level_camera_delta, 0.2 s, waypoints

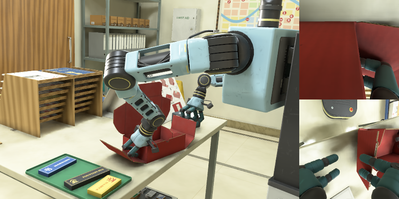R 211 440 1355, -30 91 -28, -67 -41 -62, 42, tips 19 -29 113, 19 29 113, -19 29 113, -19 -29 113. L -42 508 1130, -33 87 35, -73 0 -68, 0, tips 18 6 107, 19 -6 107, -19 -5 106, -19 7 106. Base. Camera 516, 1 23 97, 100 -5 0

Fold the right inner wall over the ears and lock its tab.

R463483465494500507512t500495504i500508505m500505504r500495504 L499505499500500500500t500490492i500515487m500515486r500485490 B500500500
